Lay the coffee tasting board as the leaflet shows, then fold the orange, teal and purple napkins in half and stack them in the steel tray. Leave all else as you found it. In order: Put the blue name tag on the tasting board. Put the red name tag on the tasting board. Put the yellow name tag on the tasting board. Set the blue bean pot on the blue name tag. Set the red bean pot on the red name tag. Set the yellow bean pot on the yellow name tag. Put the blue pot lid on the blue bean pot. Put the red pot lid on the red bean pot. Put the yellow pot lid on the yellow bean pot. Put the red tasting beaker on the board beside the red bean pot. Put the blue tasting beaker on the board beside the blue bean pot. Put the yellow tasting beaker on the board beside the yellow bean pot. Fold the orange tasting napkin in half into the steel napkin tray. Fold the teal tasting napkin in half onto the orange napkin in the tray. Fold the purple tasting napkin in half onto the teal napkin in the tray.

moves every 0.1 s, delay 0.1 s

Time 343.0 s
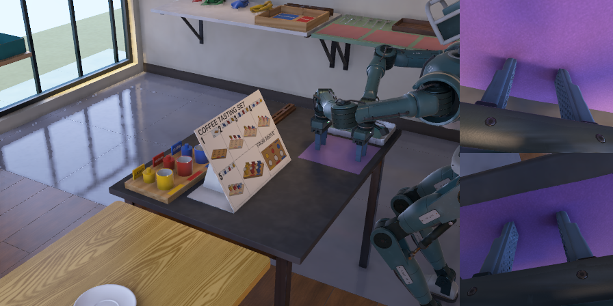C528 R625747716499600499447499415046e653667780 L590748740500600501447501415046e593680665

R500504500501500499497 L500505500500500500497
hold
hold
L500505499499500499497
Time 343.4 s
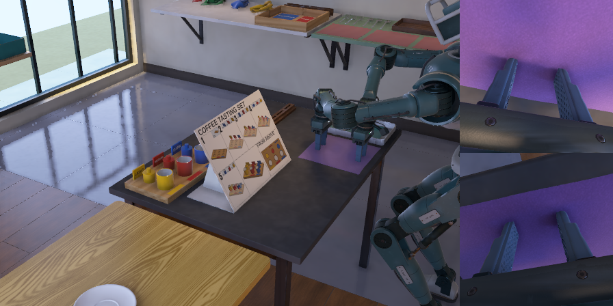C528 R625747716500600500447500415046e653667780 L590748740500600501447501415044e593680665

hold
R500504501501500500497 L499505499500500500497
hold
R501504501501500499497 L500505499499500500497
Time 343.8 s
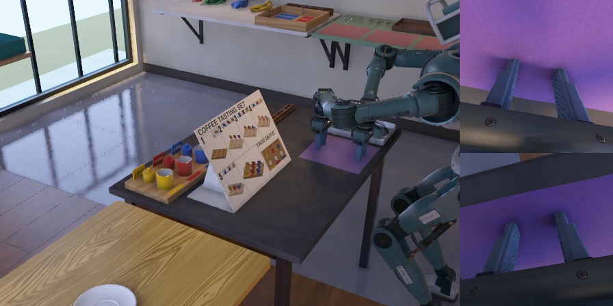C528 R625747716499600499447499415042e653668780 L590748740500600501447501415040e593680665

hold
R501504502501500500497 L500505499500499500497
hold
R501504502501500499497 L499505498499500500497
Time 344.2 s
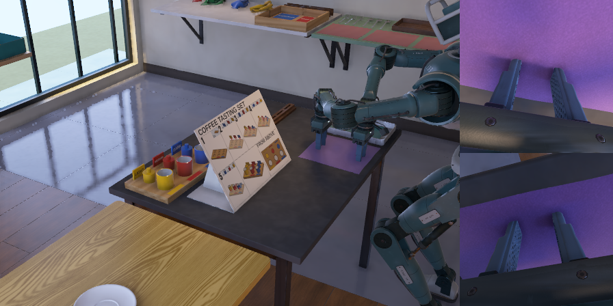C528 R625747716499600499447499415037e653667780 L590748741500600501447501415035e593680666

hold
R501504501501499499497 L500505499499500499497
hold
R501504502501500500497 L500505498500500500497
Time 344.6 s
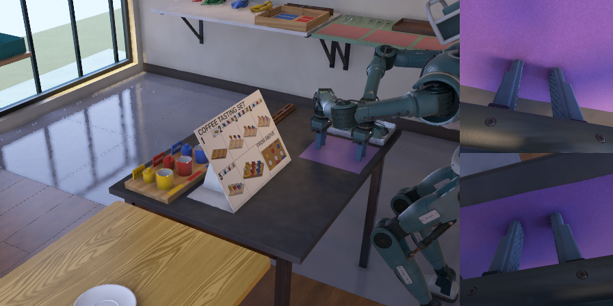C528 R625747716500600499447499415033e653668780 L590748741500600501447501415031e593680666

hold
R501504502501500499497 L500505498499500500497
hold
R500504501501500499497 L500505499499500499497
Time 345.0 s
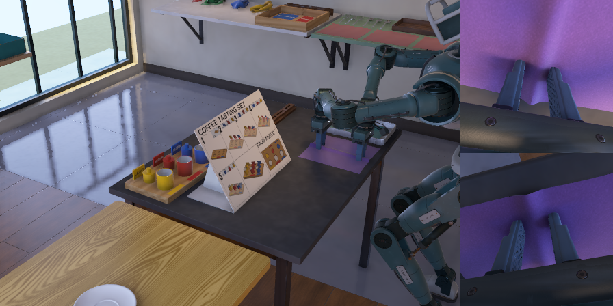C528 R625747716500600500447499415029e653667780 L590748740500600501447501415027e593680665

hold
R501504501501500500497 L500505498500500500497
hold
R501504501500499500497 L500505499499500500497
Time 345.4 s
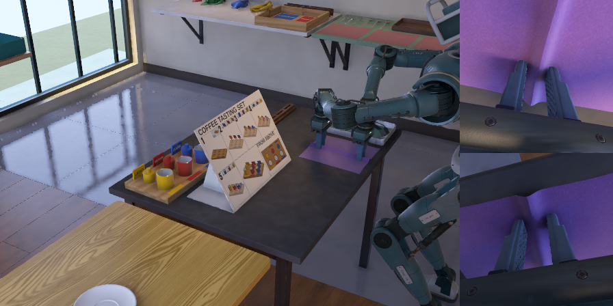C528 R625747716499600500447500415025e653667779 L590748740500600501447501415022e593680665

L500505499
R500504501500500499497 L500505499499500499497
hold
R500504500500500499497 L500505498500499500497
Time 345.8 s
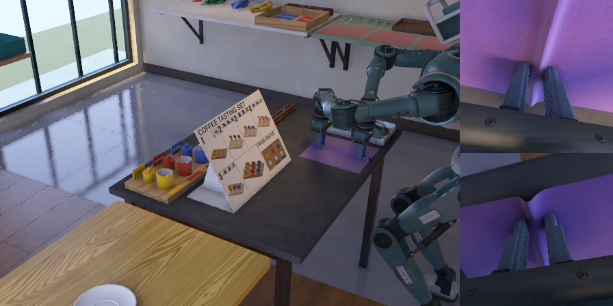C528 R625747716500600500447500415021e653667780 L590748741500600501447501415018e593680666

hold
R500504500500500500497 L500505498499500500497
hold
R500504500500500500497 L500505499499500499497
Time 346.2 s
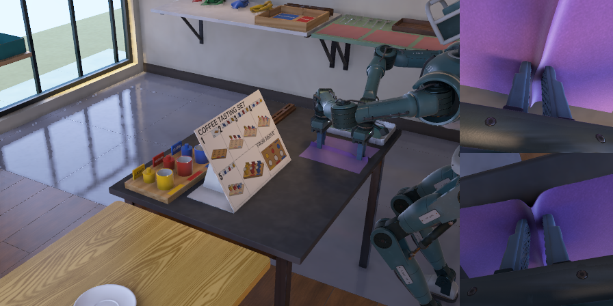C528 R625747716500600500447500415017e653668780 L590748740500600501447501415014e593680665

hold
R500504500500499500497 L499505498500500500497
hold
R500504500500500499497 L500505498499500500497
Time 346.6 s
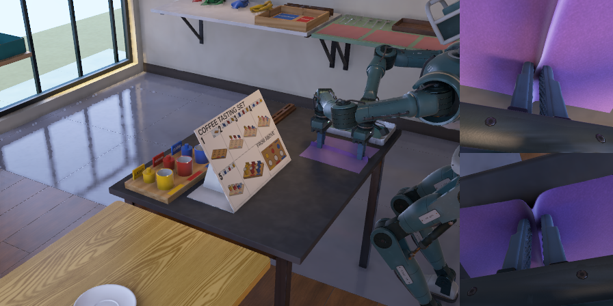C528 R625747716500600500447500415013e653667780 L590748741500600501447501415009e593681666

R500504500500500499500
R500504500500500500497 L500505499500500499497
hold
R500505499500499500497
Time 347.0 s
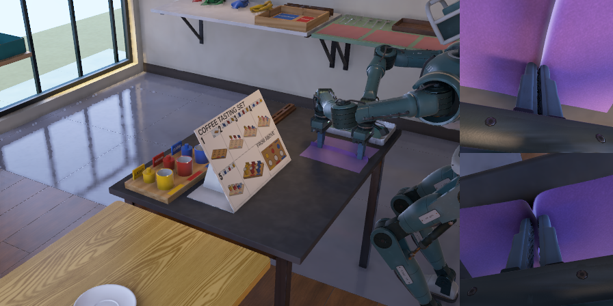C528 R625747716500600500447500415008e653667780 L590748740500600501447501415002e593681665

L500505499499500500508
R500504500
hold
hold
hold
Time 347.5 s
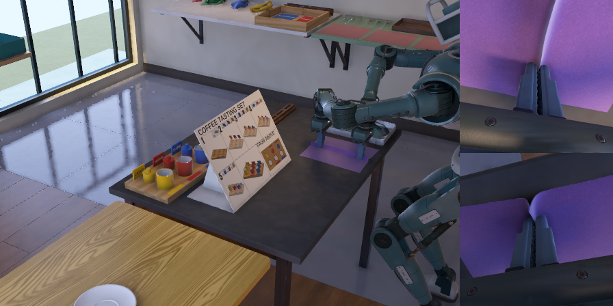C528 R625747716500600500448500415002e653667779 L590748740500600501447501415002e593681666

hold
R500502500 L500502499
R500498500 L500499499
R500493500 L500494499
R500488500 L500488500
R500485500 L500484500
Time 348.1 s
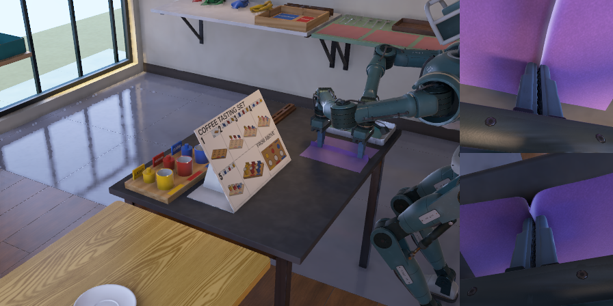C528 R625745716500600500448500415002e653667780 L590746740500600500447501415002e593680665

R501483500 L500482500
R501480500500501499500 L500480500
R500478500 L500478500
R500478500 L500477500500499500500e499488500
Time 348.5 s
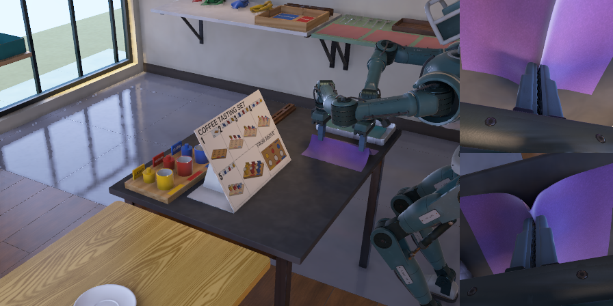C528 R625737716500600500447500415002e654663781 L590738740500600500447501415002e593677665

R500478500 L500477500e499486501
R500478500 L500477500
R500477500 L500477500499500500500
R500477500 L500478501
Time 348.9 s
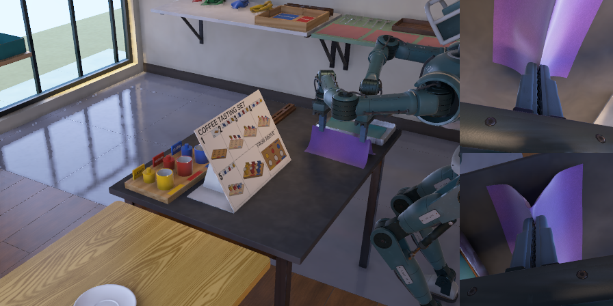C528 R625728716500600500447500415002e654658782 L590728740500600500447500415002e593672664

R501478502 L501478502
R502480506 L502479507
R504482511 L503482512
R505488516 L505488516
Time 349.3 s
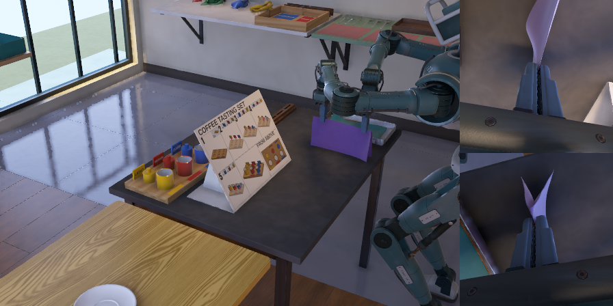C528 R625718718500600500447500415002e656653784 L591719742500600500447500415002e593668666

R506493519 L506493520
R506498520499500499500 L506497520
R506499519 L505499518
R505500515 L504500515
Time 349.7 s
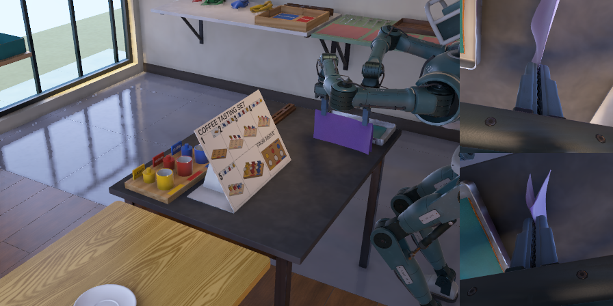C528 R628716726500600499447500415002e658651792 L593716750500600499447500415002e592666674

R504500512 L504500513
R503500510 L503500510
R503500508 L503500507
hold
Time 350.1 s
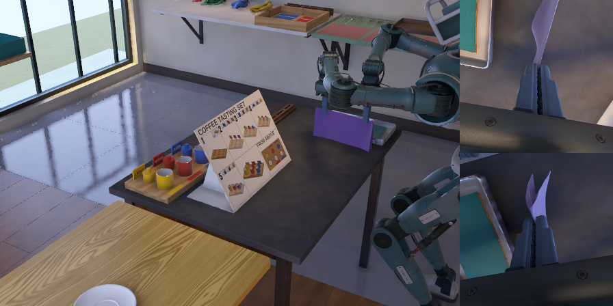C528 R629715731500600499447500415002e660650797 L594716755500600499447500415002e593666680

L500500501
hold
hold
hold
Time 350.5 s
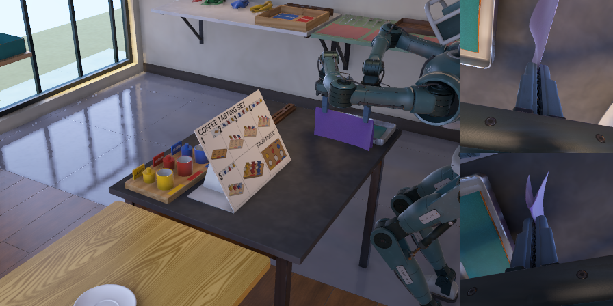C528 R630715731501600499447500415002e661650798 L595716755500600499447500415002e593666680

hold
hold
hold
hold
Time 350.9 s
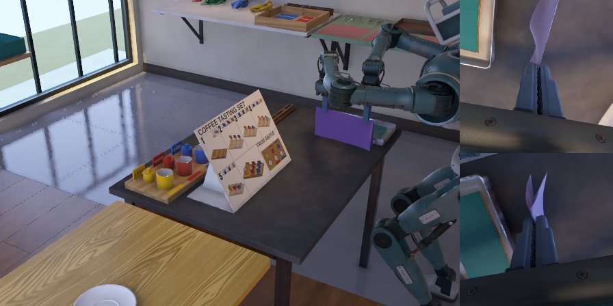C528 R630715731501600499447500415002e661650798 L595716755500600499447500415002e593666680

hold
hold
hold
hold
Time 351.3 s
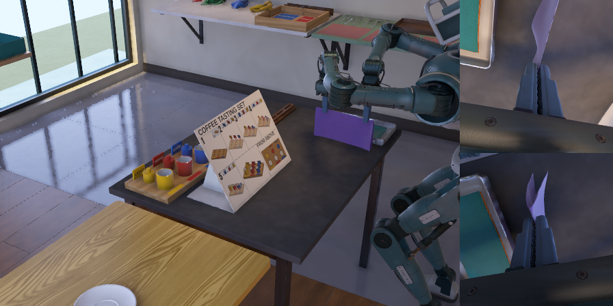C528 R630715731501600499447500415002e661650798 L595716755500600499447500415002e593666680

hold
hold
hold
hold
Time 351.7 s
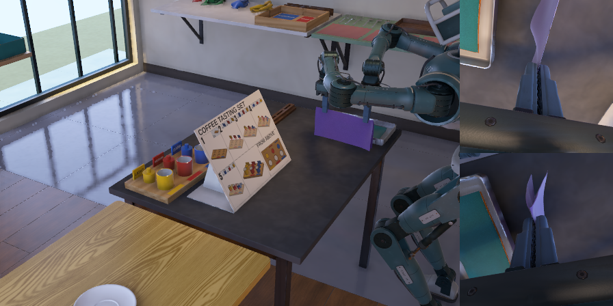C528 R630715731501600499447500415002e661650798 L595716755500600499447500415002e593666680

hold
R501500503 L501501503e501495503
R502501506e503498505 L503501506e501497506
R504501509 L504501510e501501508
R505501511 L505501512e502499512
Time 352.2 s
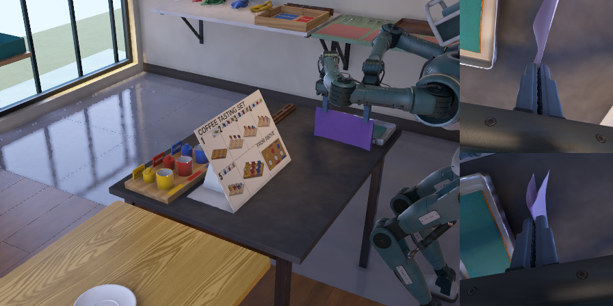C528 R630715733501600499447500415002e661651799 L595716757501600499447500415002e593666682

R507503513 L506503514e502500513
R507502515501500500500 L507502516
R507501516 L508501516501500501500
R508504516 L508504516
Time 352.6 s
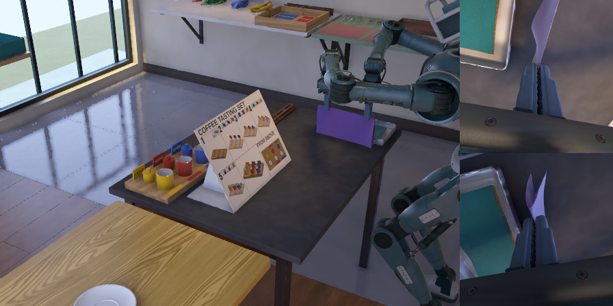C528 R633716739500600500447500415002e664649804 L598717763500600499447500415002e594665687

R508502516499500500500 L507502516
R509502515499500501500 L509502515499500501500
R509502514498500501500 L509502515
R509502515 L509502515499500501500
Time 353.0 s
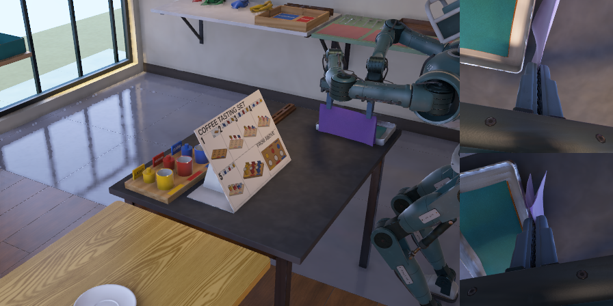C528 R637717745499600499447499415002e668649811 L602718770499600499447499415002e596666694

R509502515499500500500 L509503515499500501500
R509503514499500501500 L509503515498500501500
R509503514498500501500 L509503514498500501500
R509503515498500501500 L509503514
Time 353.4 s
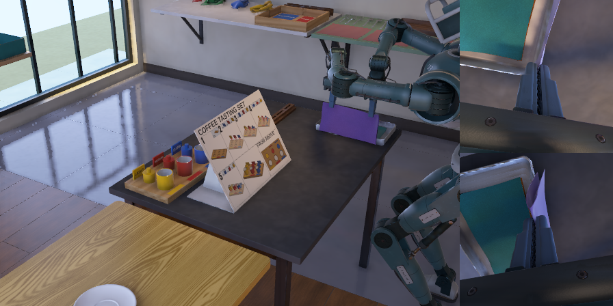C528 R640718751498600497447497415002e673650818 L605719775498600497448496415002e599667702

R509504515 L509504514499500501500
R509504514498500501500 L509504515498500502500
R509504514 L508505515
R509505514498500501500 L508505514499500501500
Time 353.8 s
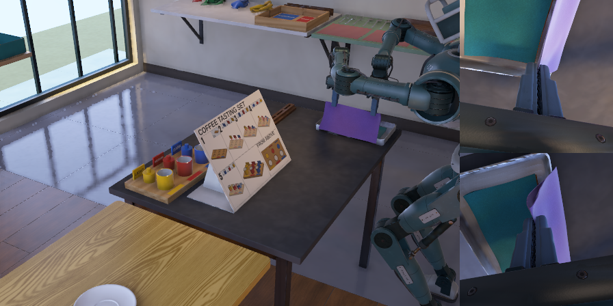C528 R644720758496600494447493415002e679652825 L609721782496600494448493415002e603667710

R509507514 L508506513499500501500
R509507514498500501500 L509507514498500502500
R509508513498500501500 L509508514498500502500
R508508513498500501500 L508509513498500501500e513500517
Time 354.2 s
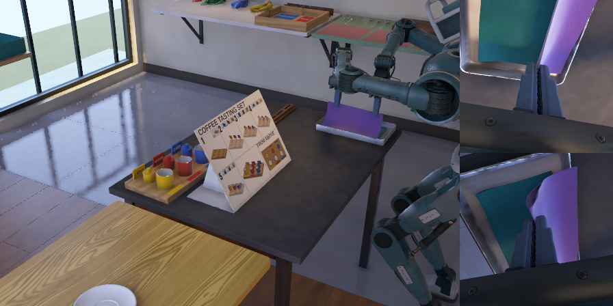C528 R648723764494599491447490416002e686654831 L613724788495599491448490415002e607668717

R507509512498500501500 L507509512498500501500
R507511511497500501500 L507509512498500502500
R507512511498500501500 L507511511
R507512510498500501500 L506512510498500501500
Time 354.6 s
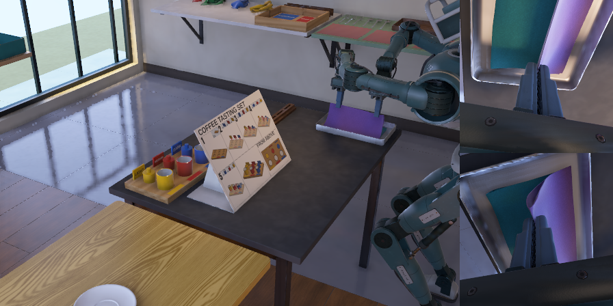C528 R651727769493599488448486416002e693658836 L617728794493599488448486416002e613669724

R506513509498500501500 L505514509498500501500
R506514509498500501500 L505514509498500502500
R505514508498500501500 L505515508
R505515507498500501500 L505515507499500501500
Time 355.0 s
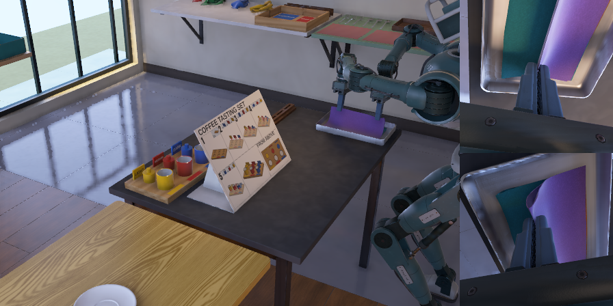C528 R653733773491599485448483416002e700662840 L619733797491598485448483416002e619672730

R504516506 L503516507499500501500
R504516505499500501500 L503515506499500501500
R503513504 L503513504499500501500
R503510503499500501500 L502510504
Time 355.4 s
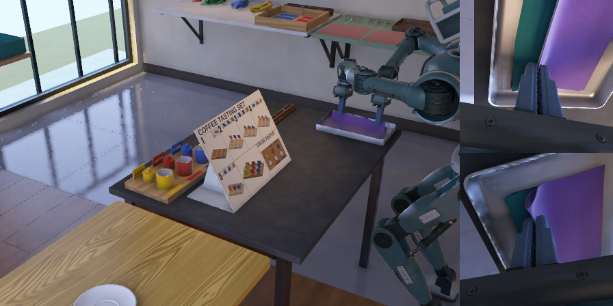C528 R655740776490598484448481417002e704666842 L620740800490598483449481416002e625676734

R502507503 L501508503
R501505502 L501505502500500501500
L500502501
R500501500
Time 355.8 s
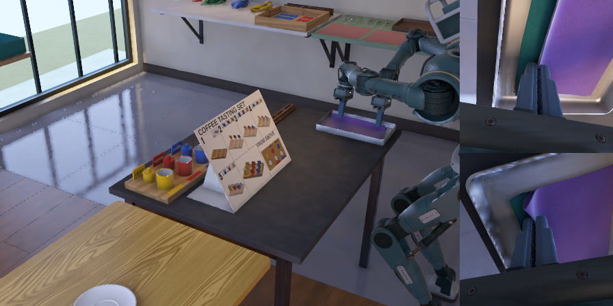C528 R656742777489598483448480417002e706668842 L621743801489598483449480416002e628678736

hold
hold
R500500500499500500525 L500500500499500500525
hold
hold
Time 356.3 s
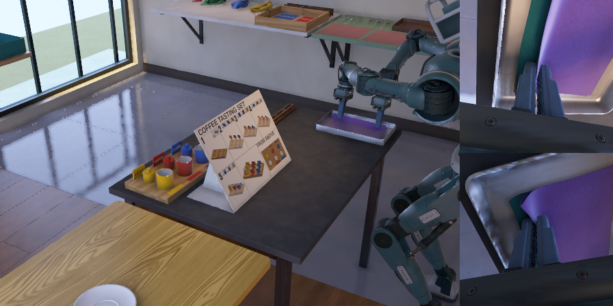C528 R656743777489598482448479417009e706668842 L621743801489598482449479417009e629678736

hold
hold
hold
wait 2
R501498500501500500519 L500498500501500499519
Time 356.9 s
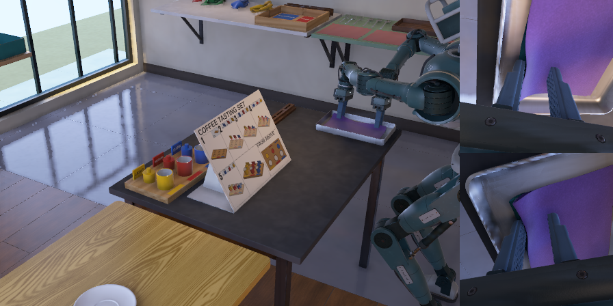C528 R656743777489598482448479417027e706668843 L621743801489598482449479417027e629678736

R501495500 L500495500501501499500
R500492500502499499500 L500492500502501499500
R500489500503499498500 L501489501502501498500
R500486501503500498500 L500486501503500498500
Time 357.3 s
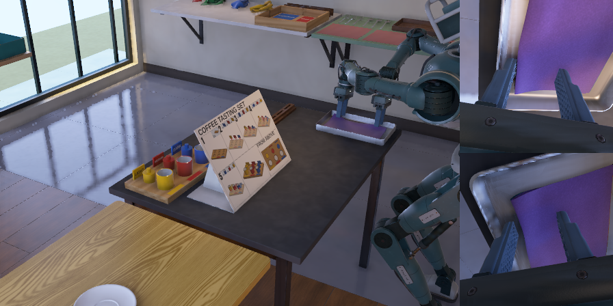C528 R656740777490598484449482416046e706667842 L621741801490598484448482417046e627677735

R501483501503500498500 L501483501503500498500
R501483501504500498500 L501483501503500498500
R500485500504500498500 L500485501503500498500
R500488500 L500488500503500498500
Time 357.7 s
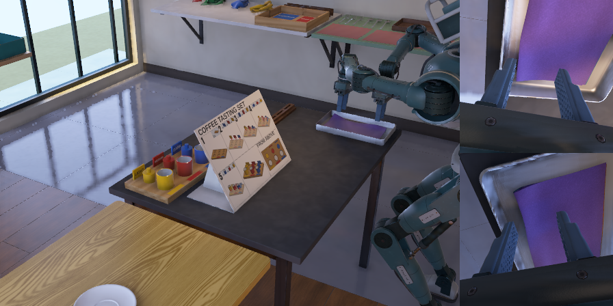C528 R656733777493599490448487415046e704663841 L621734802493599489447487416046e623674733

R500491501501500499500 L500491500
R500495501501500499500 L501495500501500499500
hold
hold
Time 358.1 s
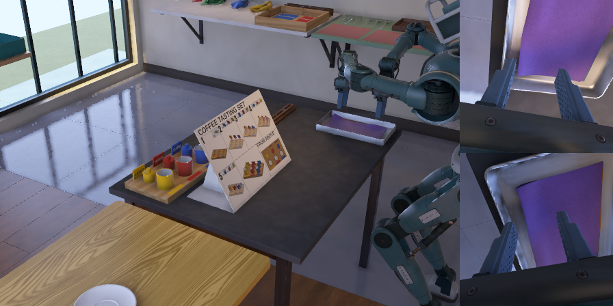C528 R656730777494599491448490415046e702660841 L621730802495600491447490416046e621673731

hold
R498498495500500500540 L497498495500500500540
R495495489501500500540 L495495489501500500540
R492493483502500499540 L492493484501500499540
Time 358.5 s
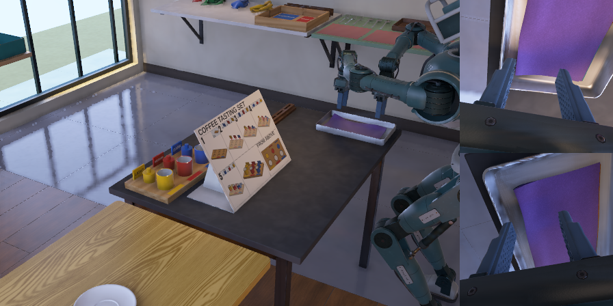C528 R656729776494599492448490415055e701660840 L621730800495600492447490416052e620672730

R491491480502500499540 L491491481501500499540
R489490477501500499540e472489483 L489489477501500499540e477492475
R487488473501500499533 L487487473502500499535e475490472
R486487470502500499500 L486487470
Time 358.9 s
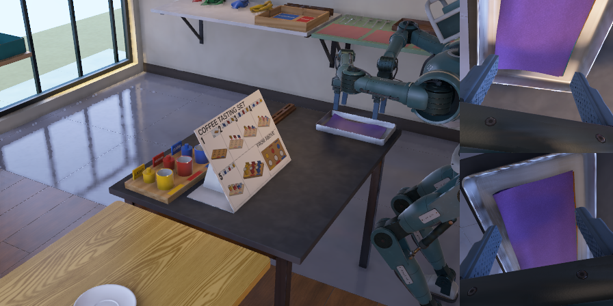C528 R652726768496600494448492415087e691657835 L617726793496600494447492416083e611671721

R486486469502500499500 L486486469502500498500
R485486469502501499500 L485485469
R485486469502501499500 L485485469502499498500
R487488471502500499500 L487488472
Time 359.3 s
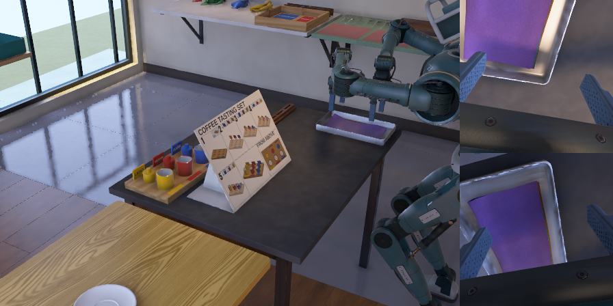C528 R645719754498600497447496415110e678653824 L610719778498600497447496415109e601668707

R489489475502500499500 L489489475501500499500
R491491480 L491491480
R492492483501500499500 L492492483501500499500
R494495488 L494494488
